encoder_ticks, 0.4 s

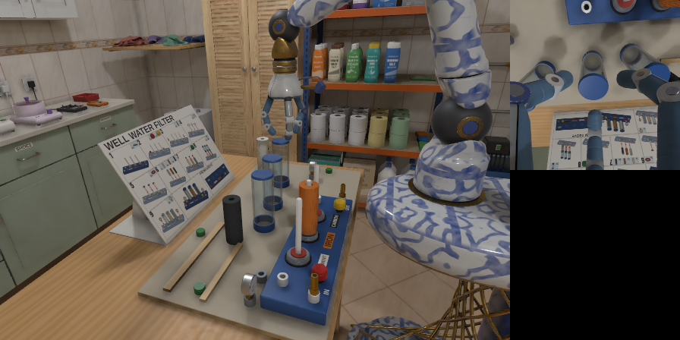R joints -11 11 -12 109 4 62 -59, 452 11 1051, -2 3 -100, 55 84 1, 54, tips 0 -35 147, 31 17 146, -30 17 147. Torso joints 541. Base. Camera 215 794 1308, 35 -84 -41, -93 -37 -4
1926,2168,1917,3283,2098,2758,1372,54,0,-35,147,31,17,146,-30,17,147,541,0,0,2048

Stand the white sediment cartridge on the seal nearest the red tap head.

2035,2307,1863,3114,2136,2788,1235,54,0,-35,147,31,17,146,-31,17,147,541,0,0,2048
